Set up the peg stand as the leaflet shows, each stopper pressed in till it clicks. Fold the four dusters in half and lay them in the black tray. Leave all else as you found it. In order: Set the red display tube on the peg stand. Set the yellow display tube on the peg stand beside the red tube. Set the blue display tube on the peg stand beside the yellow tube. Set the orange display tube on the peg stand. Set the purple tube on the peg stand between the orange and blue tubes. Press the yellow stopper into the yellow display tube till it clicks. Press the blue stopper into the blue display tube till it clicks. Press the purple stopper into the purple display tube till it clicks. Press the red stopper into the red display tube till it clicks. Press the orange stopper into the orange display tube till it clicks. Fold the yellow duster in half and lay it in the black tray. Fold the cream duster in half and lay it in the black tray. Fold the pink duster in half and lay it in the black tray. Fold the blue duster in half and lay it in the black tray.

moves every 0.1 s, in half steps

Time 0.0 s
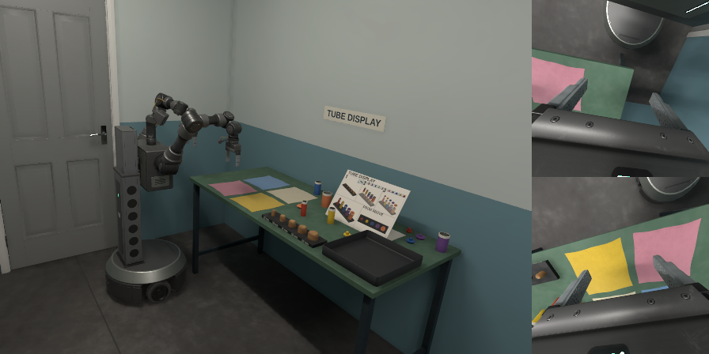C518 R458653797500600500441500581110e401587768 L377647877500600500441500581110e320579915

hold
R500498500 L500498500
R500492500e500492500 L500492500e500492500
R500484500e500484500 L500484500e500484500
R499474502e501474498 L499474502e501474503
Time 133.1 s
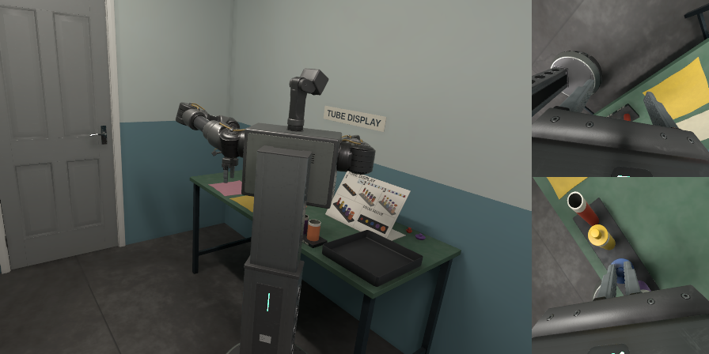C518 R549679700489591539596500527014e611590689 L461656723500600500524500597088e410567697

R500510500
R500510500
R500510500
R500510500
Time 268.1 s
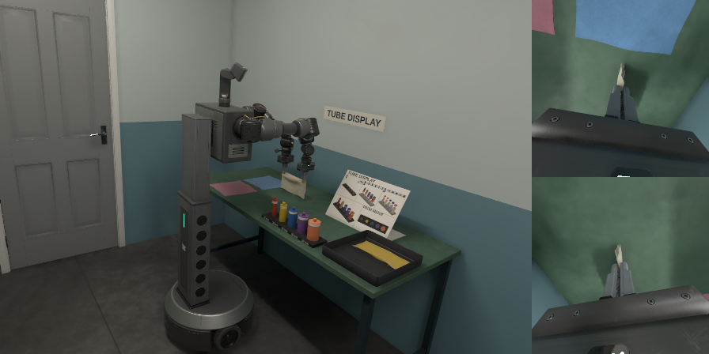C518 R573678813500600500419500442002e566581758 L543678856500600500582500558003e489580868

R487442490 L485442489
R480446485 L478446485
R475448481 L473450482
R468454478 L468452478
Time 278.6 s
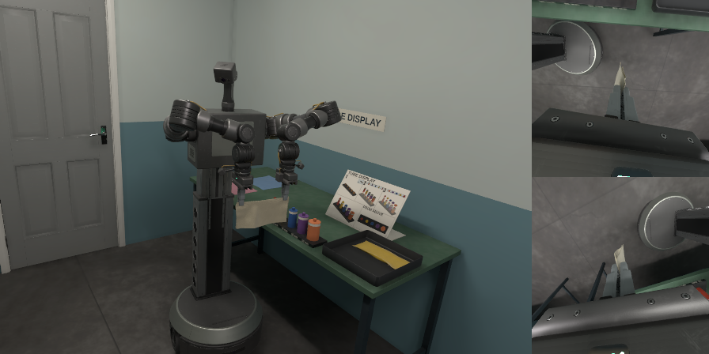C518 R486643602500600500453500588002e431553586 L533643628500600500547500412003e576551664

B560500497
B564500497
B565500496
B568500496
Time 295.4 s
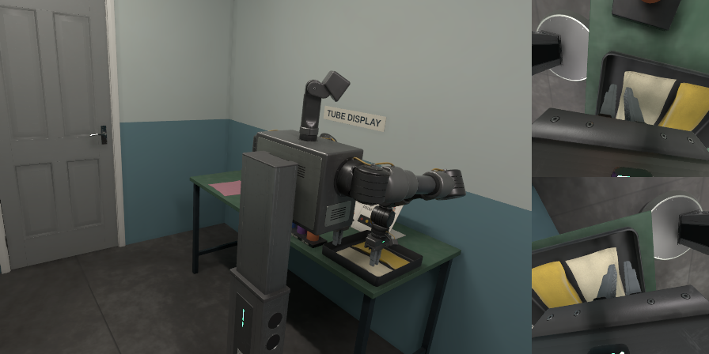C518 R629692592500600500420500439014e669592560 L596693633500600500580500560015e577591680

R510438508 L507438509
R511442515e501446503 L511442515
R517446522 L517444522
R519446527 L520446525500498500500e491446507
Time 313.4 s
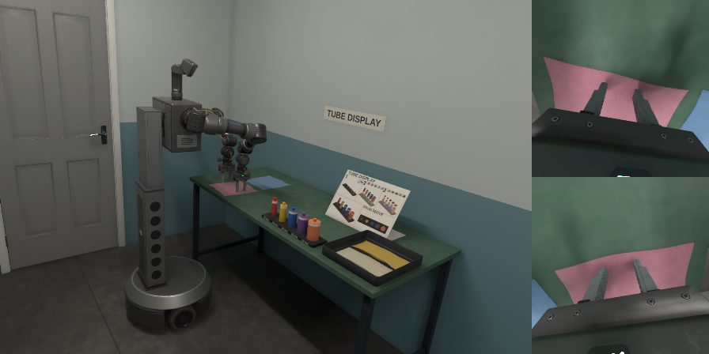C518 R471707826500600500417500444045e495601784 L442707870500600500583500556046e413599908

L498500499
hold
R500504500 L500504500
R500508500 L500508500
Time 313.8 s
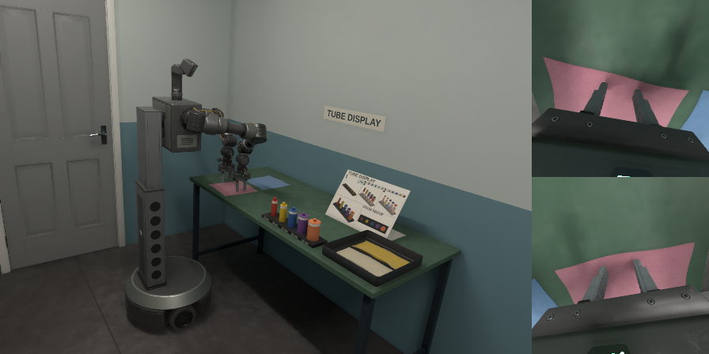C518 R471708826500600500417500444045e495601784 L442708870500600500583500556046e413599908

R500514500 L500514500
R500514500 L500516500
R499514497 L500514500
R500512500 L498512499
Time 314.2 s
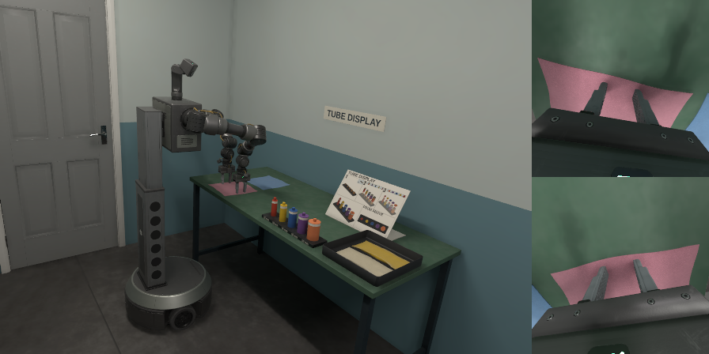C518 R471710826500600500418500443045e494603784 L442710870500600500583500556046e413601907

R500510500 L498512499
R500510500 L498510499
R500508500 L498508499
R500506500 L498506499
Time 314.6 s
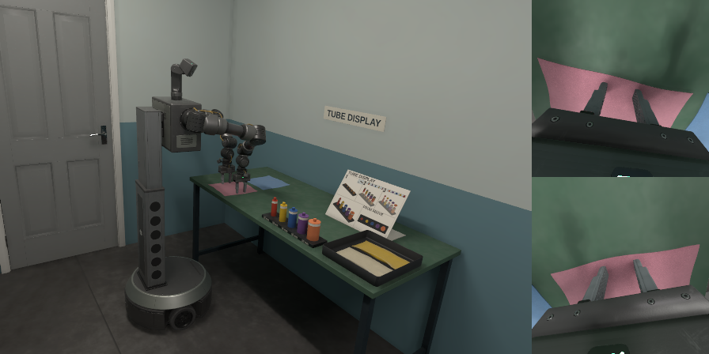C518 R471710826500600500418500443045e494603784 L442710870500600500583500556046e413601907

hold
hold
R500506500502500501490 L498506499500500500490
R500504500502500501490 L498506499500500500490
R500504500500500500490 L498504499500500500490
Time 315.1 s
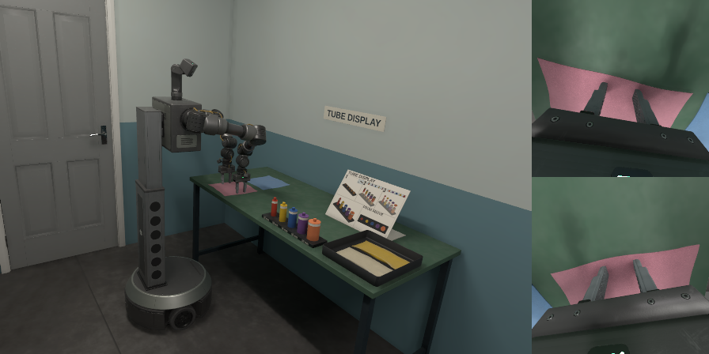C518 R471710826500600500418500443038e494603784 L442710870500600500583500556040e413601907

hold
R500504500500500500490 L502506501500500500490
R500506500500500500490 L502506501500500500490
R500506500500500500490 L502504501500500500490
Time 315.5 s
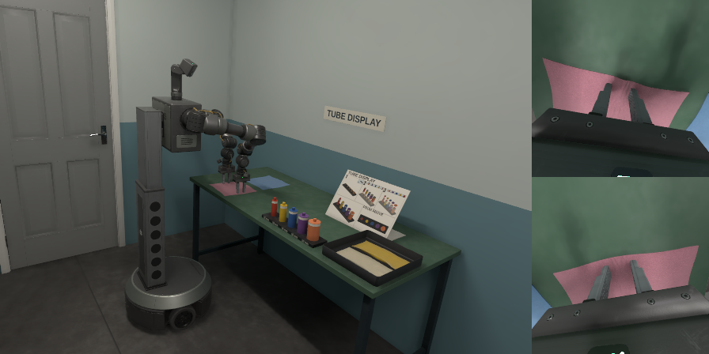C518 R471710826500600500418500443028e494603784 L442710870500600500583500556027e413601907

R500504500 L500504500500500500490
R502504501500500500490 L500506500500500500490
R502506501500500500490 L500506500500500500490
R502504501500500500491 L500506500498500499491
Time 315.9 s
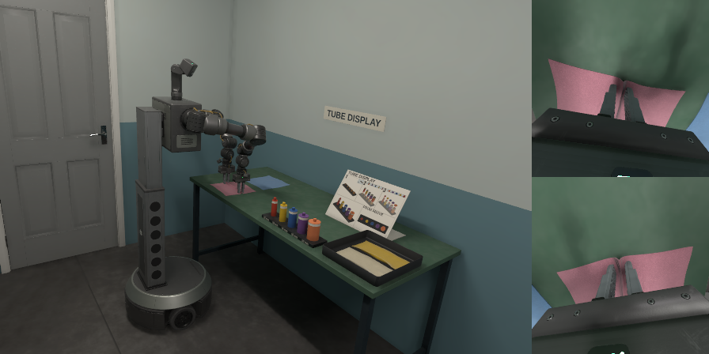C518 R471710826500600500418500443017e494603784 L442710869500600501583500556016e413601907

R503504499500500500491 L499504502498500499492
hold
R500506500500500500495 L501506503500500500495
hold
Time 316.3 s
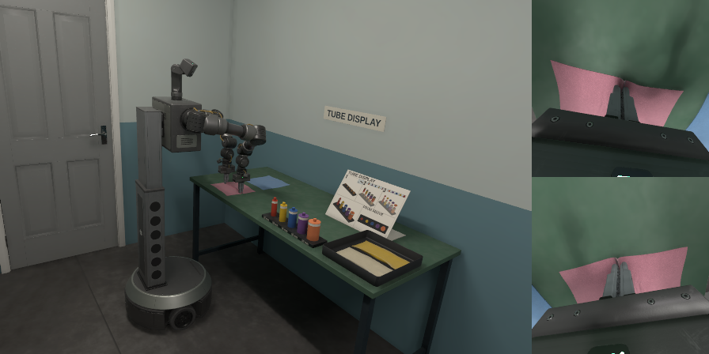C518 R471710826500600500418500443002e494603784 L442710870500600500583500556002e413601907

hold
R502504501
hold
hold
R502506501
hold
hold
R502504501
hold
hold
R502506501
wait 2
R502500501 L500498500
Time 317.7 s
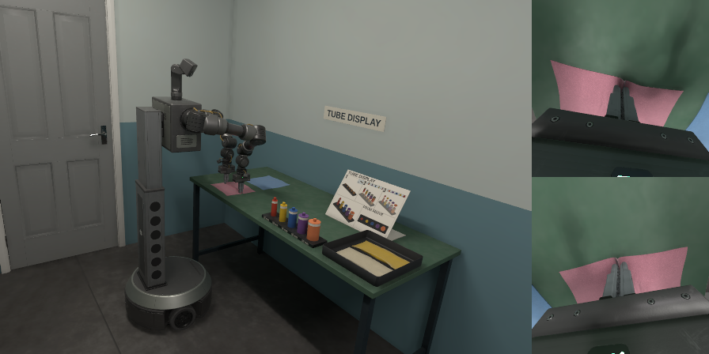C518 R471710826500600500418500443002e494603784 L442710870500600500583500556002e413601907

R502492501 L500492500
R502482501 L500482500
R501472498 L499472502
R499462497 L500462500
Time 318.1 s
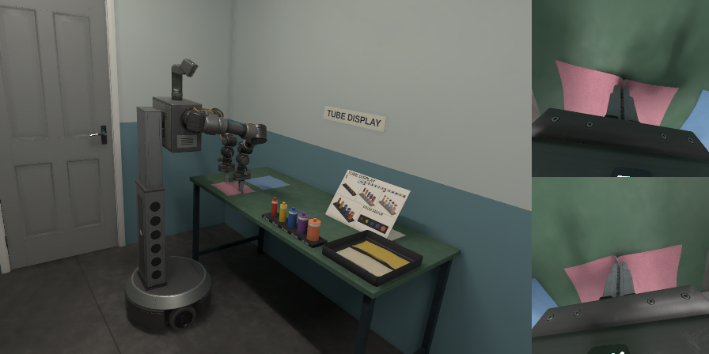C518 R471706826500600500418500443002e495601784 L442706870500600500583500556002e413599908

R498454499 L500454500
R500446500 L500448500
R500442500 L499442502
R500438500e509450495 L500438500e502448505
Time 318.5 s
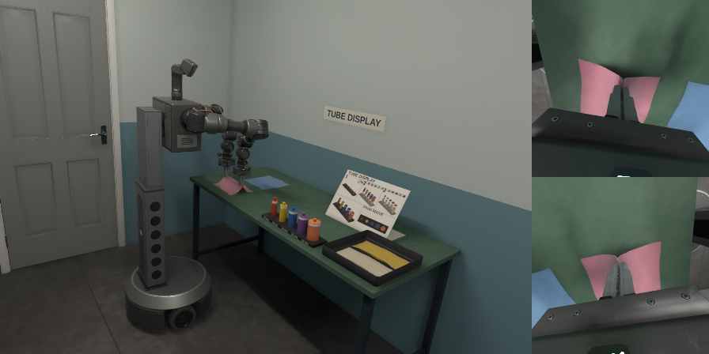C518 R472697826501600500418501443002e497594783 L442697870500600500583500556002e412592910

R499438497499500502500e509450495 L500436500
R501436498e507446492 L498436499
R499436497 L498438499
R500434500 L502436501
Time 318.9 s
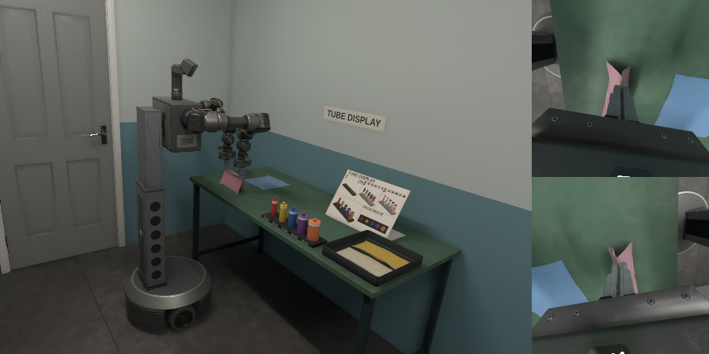C518 R471684826500600500418500443002e498584781 L442684870501600500583500556002e412582911

R498440499 L498442499
R500438500 L499436502
R500438500 L500436500
R500436500 L500438500
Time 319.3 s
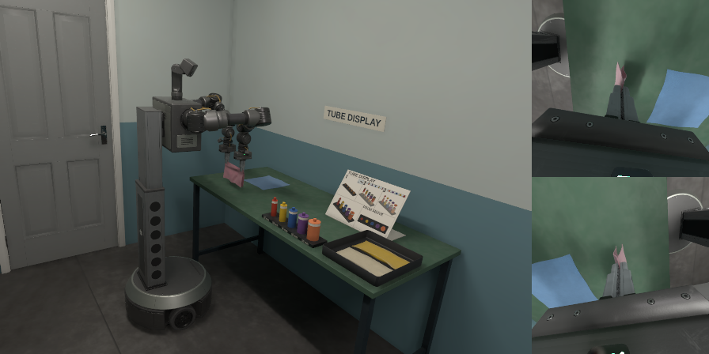C518 R471672826500600500418500443002e499575780 L442672870501600500583500556002e410573912

R500438500 L498440499
R500436500 L500438500
R500438500e495448491 L500436500e491450496
R500438500 L500438500e489448495
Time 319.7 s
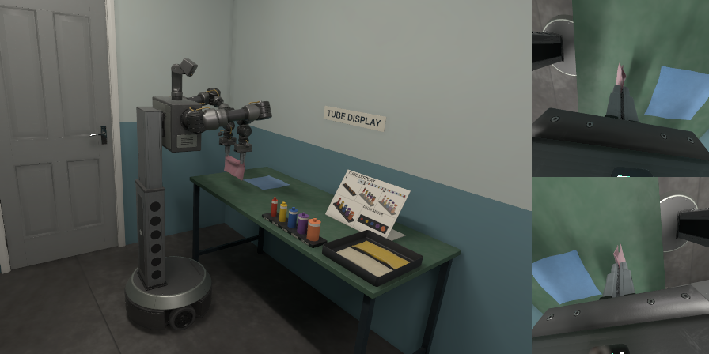C518 R471659826500600500418500443002e499566778 L442659870500600500583500556002e408564913

R501438498 L498438499
R499442497 L500442500
R498450499e490452492 L500450500
R500458500e487450495 L500458500
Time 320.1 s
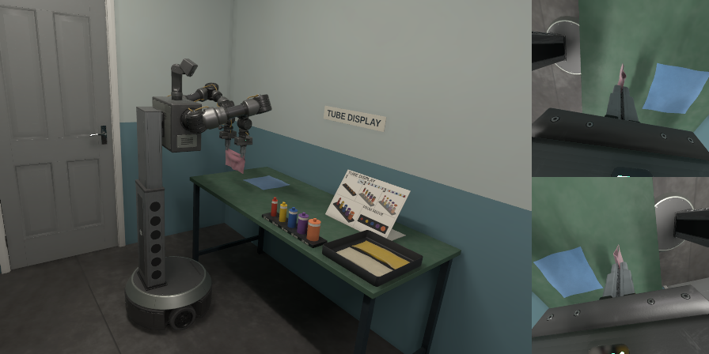C518 R471648826500600500418500443002e497557776 L442648870500600500583500556002e405555912

R500466500e487454495 L498466499
R500474500 L500474500
R500482500 L500482500
R502490501
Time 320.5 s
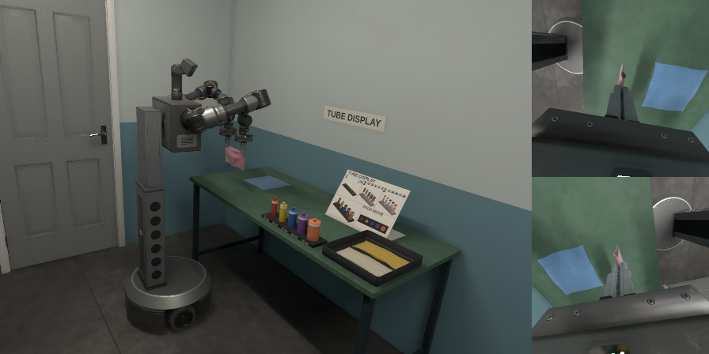C518 R471643826500600500418500443002e495550775 L442643869500600500583500556002e404551912

hold
R500500500
hold
hold
L500498500
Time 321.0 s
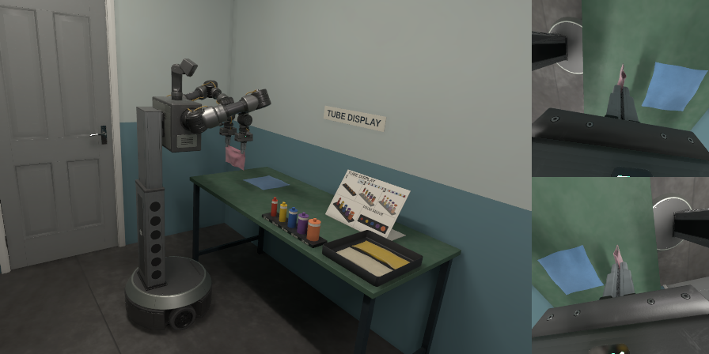C518 R471643826500600500418500443002e495550775 L442643870500600500583500556002e404551912

hold
hold
hold
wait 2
B500500499
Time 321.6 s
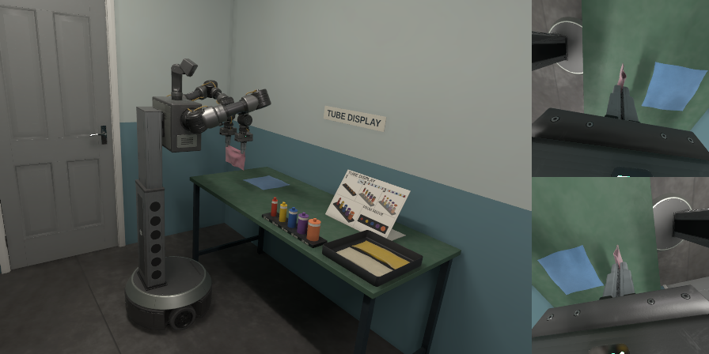C518 R471643826500600500418500443002e495550775 L442643870500600500583500556002e404551912

B500500494
B500500487
B500500479
R502500496 B500500472
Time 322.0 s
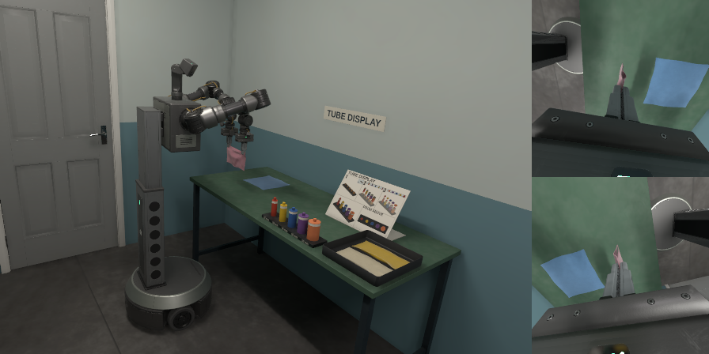C518 R473643822500600500415500447002e495550771 L445643866500600500585500553002e408551911

B500500465
L501500498 B500500458
B500500452
B500500445
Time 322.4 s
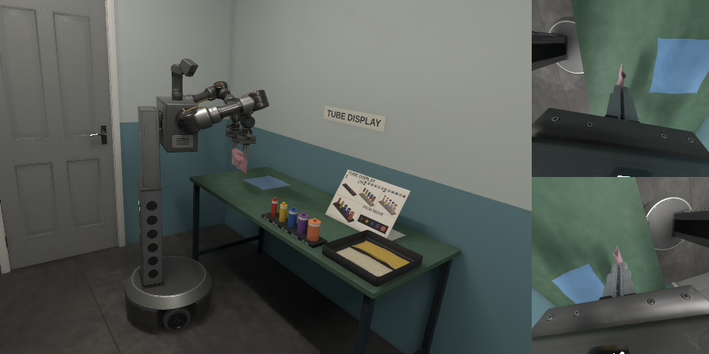C518 R477643810500600500410500456002e493550755 L454643857500600500590500544002e422551905

R502498496500502500500 B500500441
B500500436
L499500497 B500500430
R499500497 B500500425
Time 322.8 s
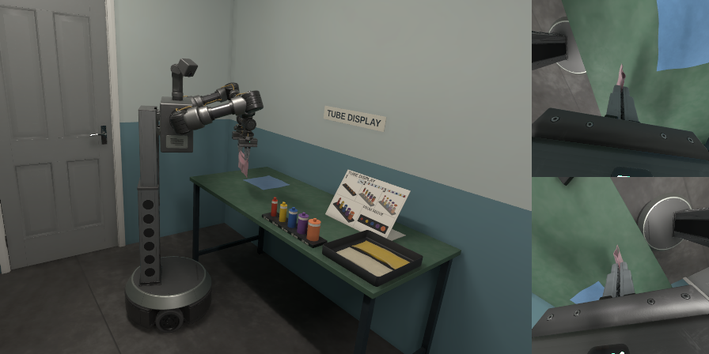C518 R480643786500600500403500476002e486550732 L467643837500600500597500524002e443551892

B500500421
L501498498 B500500418
B500500415
B500500413
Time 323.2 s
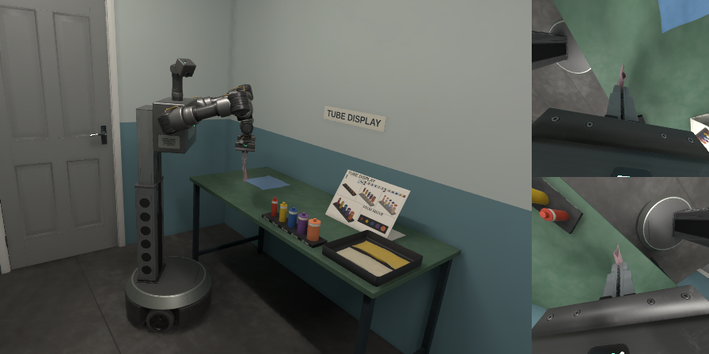C518 R477643758500600500400500500002e470550705 L477643810500600500600500501002e467551870

B500500412
B500500411
B500500412
B500500412
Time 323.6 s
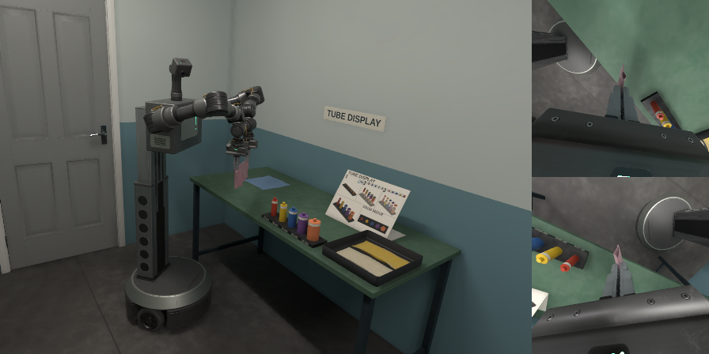C518 R467643730500600500403500525002e447550680 L480643780500600500597500475002e485551841

B500500412
B500500415
B500500415
B500500419
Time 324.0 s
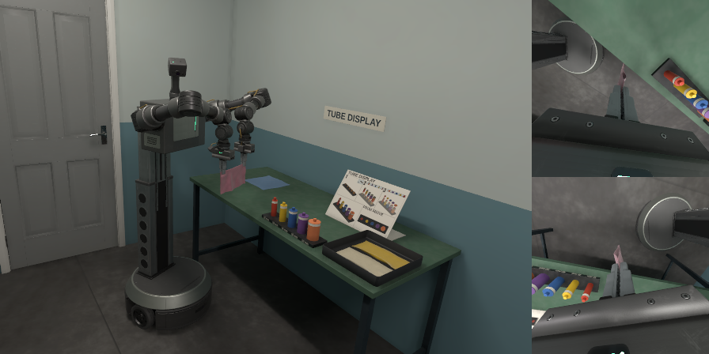C518 R453643709500600500411500545002e420550663 L477643756500600500589500455002e496551809

B500500422
B500500427
B500500431
B500500437
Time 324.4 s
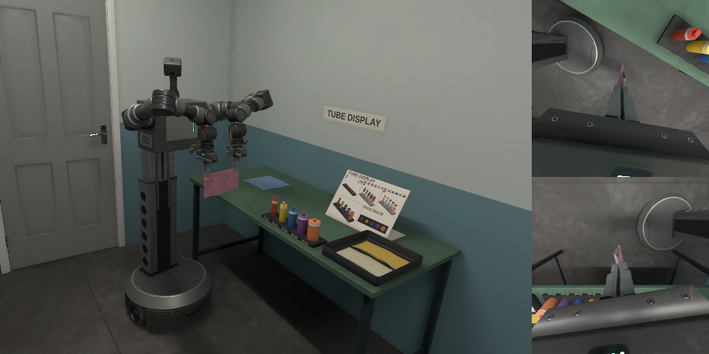C518 R433643689500600501424500565002e393550654 L467643729500600500576500435002e498551780

B500500442
L501500503 B500500447
B500500454
R501500503 L501500503 B500500461
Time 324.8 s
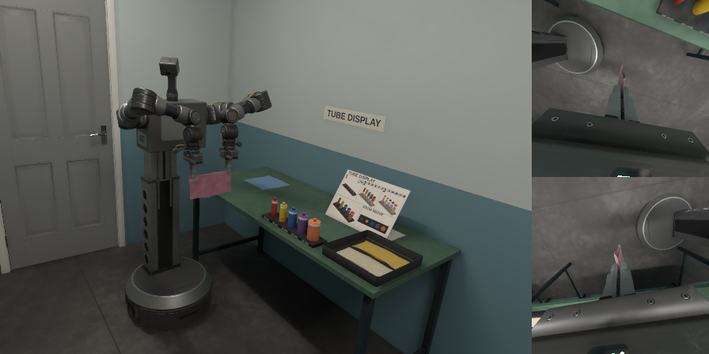C518 R420643681500600500434500575002e372550651 L459643716500600500567500426002e496551759

B500500468
B500500474
L503500503 B500500481
B500500489
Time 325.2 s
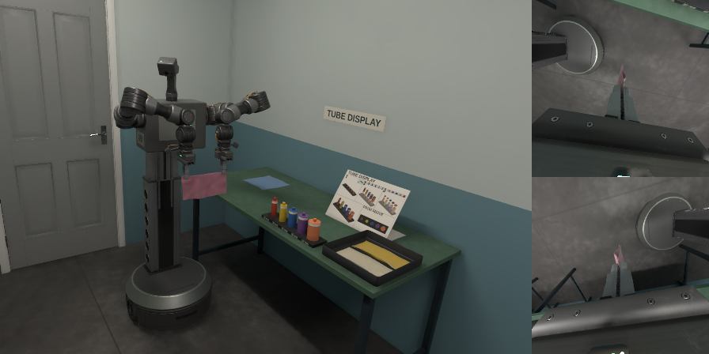C518 R412643677500600500440500580002e362550651 L454643709500600500560500420002e494551749

R502500501
hold
hold
hold
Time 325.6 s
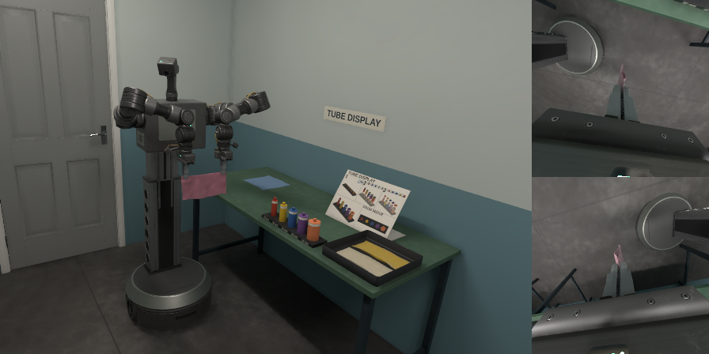C518 R412643677500600500440500580002e361550651 L454643708500600500560500420002e494551748

hold
hold
hold
B503500500
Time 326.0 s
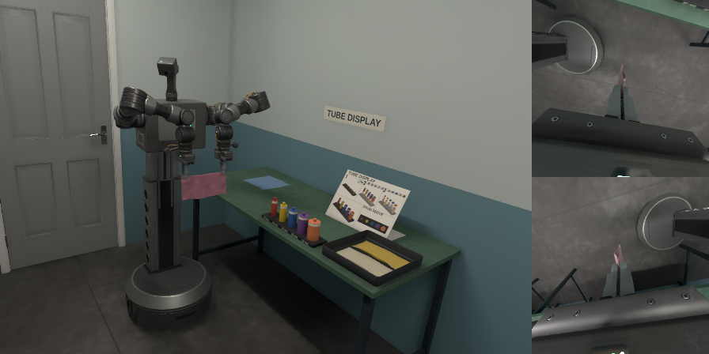C518 R412643677500600500440500580002e361550651 L454643708500600500560500420002e494551748

B507500500
B511500500
B515500500
B519500500
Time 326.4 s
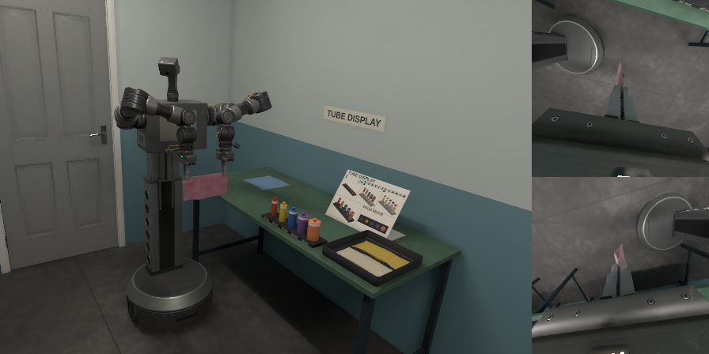C518 R415643673500600500440500580002e364550647 L456643704500600500560500420002e497551745

B524500500
B528500500
B532500500
B535500500
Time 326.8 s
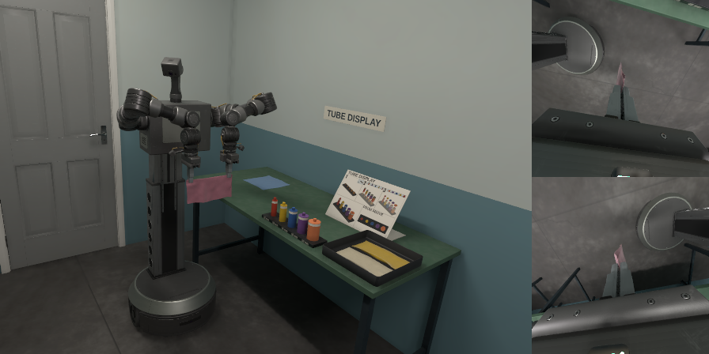C518 R422643663500600500440500580002e370550638 L464643695500600500560500420002e503551736

B539500501
B543500501
B547500501
B550500500
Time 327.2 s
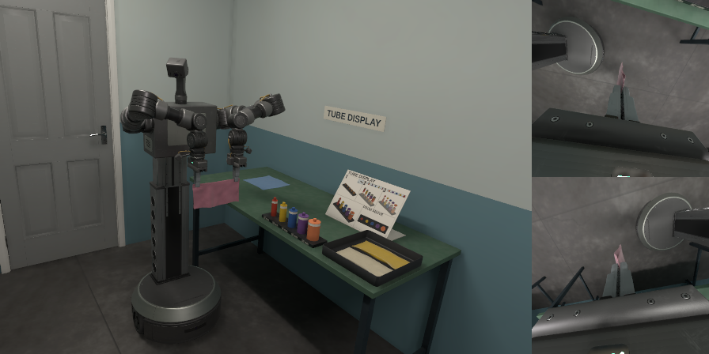C518 R433643649500600500440500580002e381550624 L474643680500600500560500420002e514551722

B553500500
B557500500
B559500500
B562500501
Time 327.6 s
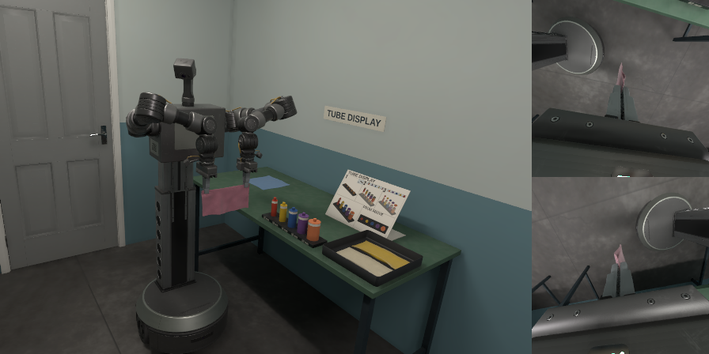C518 R447643630500600500440500580002e394550606 L488643661500600500560500420002e527551704

B564500501
B567500501
B569500500
B571500500
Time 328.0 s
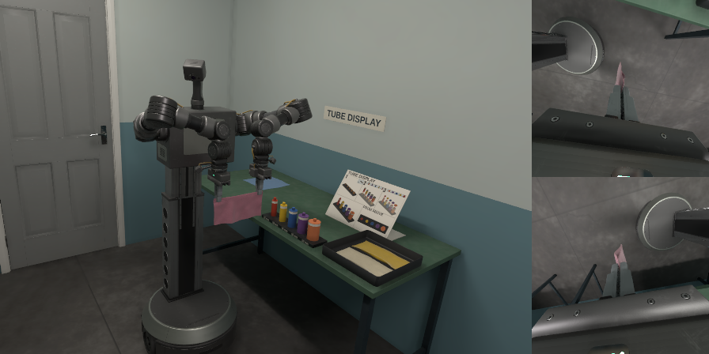C518 R461643610500600500440500580002e411550584 L503643642500600500561500420002e543551682

B573500501
B574500501
B575500501
B576500500
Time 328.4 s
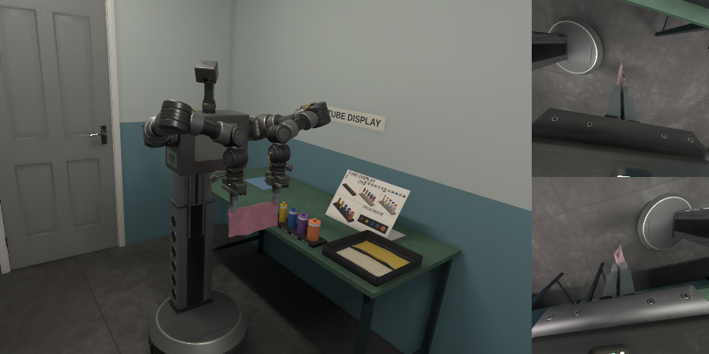C518 R482643583500600500440500580002e429550559 L523643614500600500561500421002e561551658

B578500501
B577500501
B578500501
B578500500
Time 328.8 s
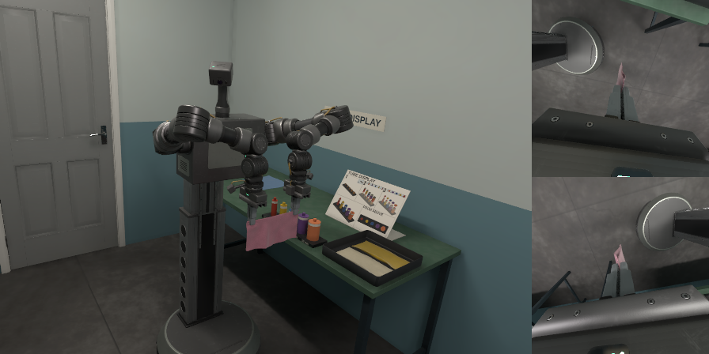C518 R501643557500600500440500580002e448550533 L543643588500600500561500421002e581551632

B577500500
B578500501
B576500501
R500500500 B575500501
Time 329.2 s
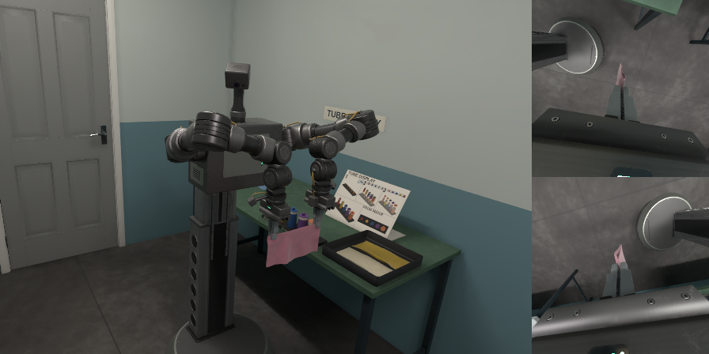C518 R520643531500600500439500580002e468550508 L562643563500600500561500421002e599551607

B575500500
B572500501
B571500501
B570500501
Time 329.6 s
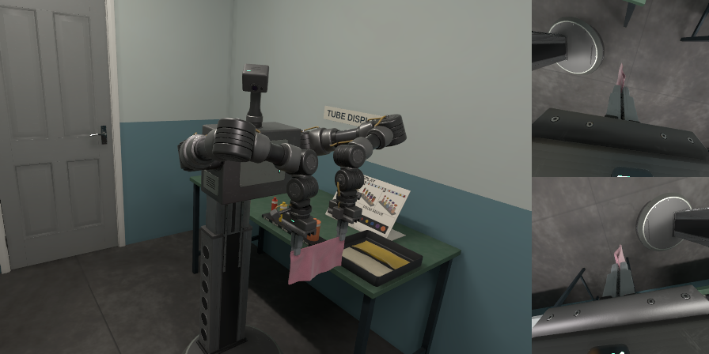C518 R538643507500600500439500579002e486550483 L580643539500600500561500421002e618551582

B567500500
B565500500
B562500500
B560500501
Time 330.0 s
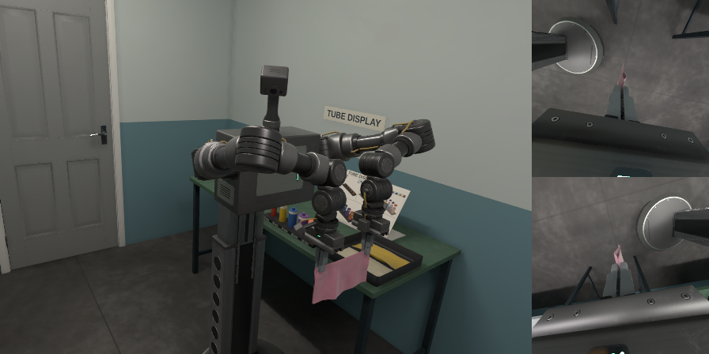C518 R554643486500600500439500579002e502550461 L596643518500600500561500421002e634551561

B557500501
B554500501
B550500500
B547500500
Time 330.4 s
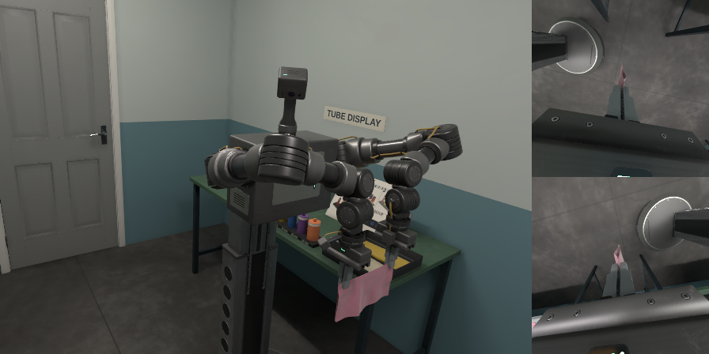C518 R568643468500600501439500579002e516550443 L609643500500600500561500421002e648551543

B544500500
B540500500
B536500500
B533500500
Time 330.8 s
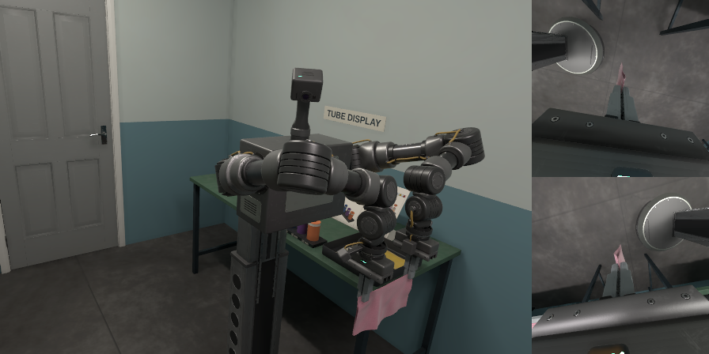C518 R578643455500600500439500579002e526550430 L619643487500600500561500421002e658551529

B528500501
B524500501
B520500500
B516500500
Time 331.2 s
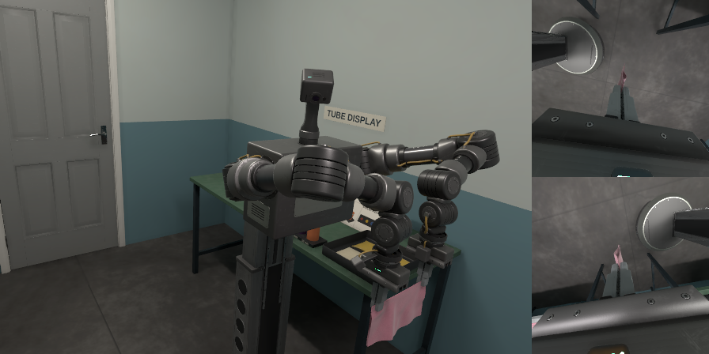C518 R583643447500600500439500579002e533550421 L625643479500600500561500421002e664551521

B512500500
B508500500
hold
hold
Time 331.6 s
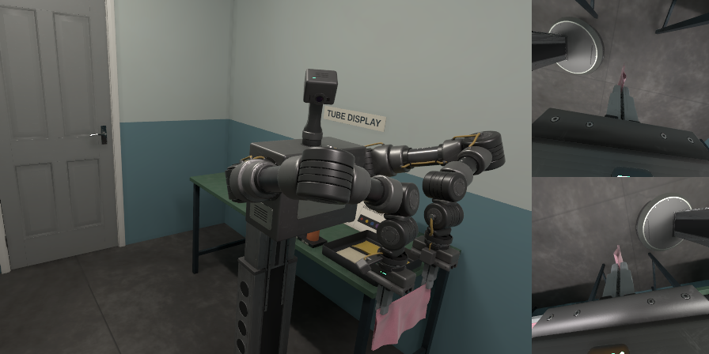C518 R585643445500600500439500579002e535550418 L627643477500600500561500421002e666551518

hold
hold
hold
hold
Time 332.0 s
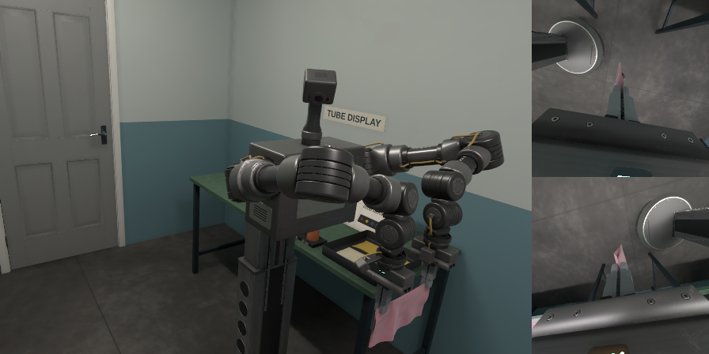C518 R585643445500600500439500579002e535550418 L626643477500600500561500421002e666551518

hold
hold
hold
hold
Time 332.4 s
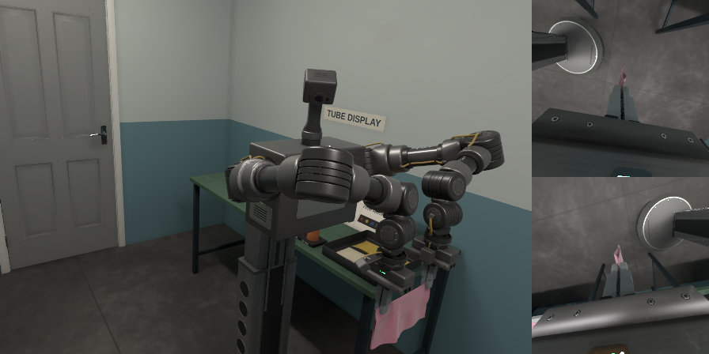C518 R585643445500600500439500579002e535550418 L626643477500600500561500421002e666551518

hold
B500500503
B500500508
B500500516
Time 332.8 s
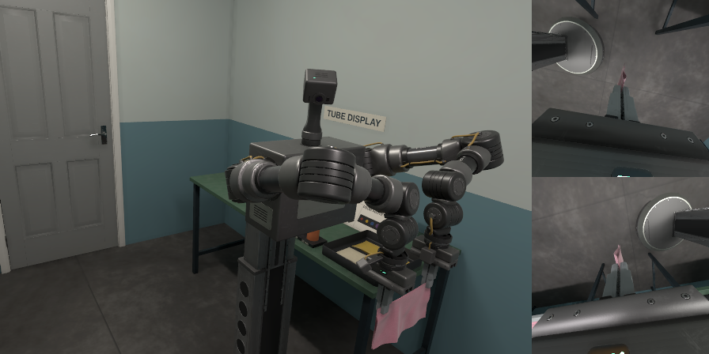C518 R586643446500600500438500578002e536550418 L627643478500600500562500422002e667551519

B500500523
B500500531
R503500503 B500500537
L501500503 B500500543
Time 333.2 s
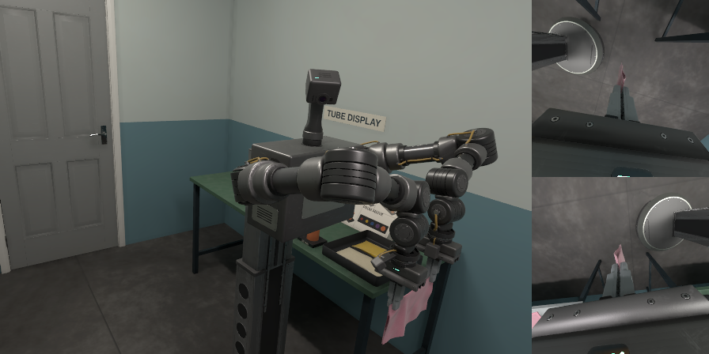C518 R596643451500600500431500572002e547550419 L633643487500600500569500428002e669551530

L501500503 B500500550
B500500556
B500500560
B500500566
